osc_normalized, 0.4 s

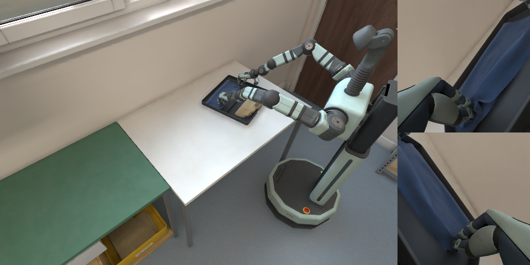R 693 -126 809, 25 5 -97, 95 16 25, 0, tips 12 32 105, 14 43 105, 2 39 105, -10 38 103. L 694 111 811, 25 -5 -97, -95 17 -25, 0, tips 11 -31 105, 18 -38 104, 5 -42 107, -11 -38 102. Base. Camera 149 1167 1875, 37 -54 -76, -82 -57 -1

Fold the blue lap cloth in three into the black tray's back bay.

[0.009, 0.000, -0.002, 0.000, 0.000, 0.000, 1.00, -0.003, -0.008, 0.006, 0.000, 0.000, 0.000, 0.000, 0.000, 0.000, 0.000, 0.006, 0.000, 0.009, 0.000, -0.006, 0.000, 0.000, 0.000, 1.00, -0.001, 0.009, 0.006, 0.004, -0.006, 0.000, -0.002, -0.008, 0.005, 0.000, -0.006, 0.000, 0.000, 0.000, 0.000]
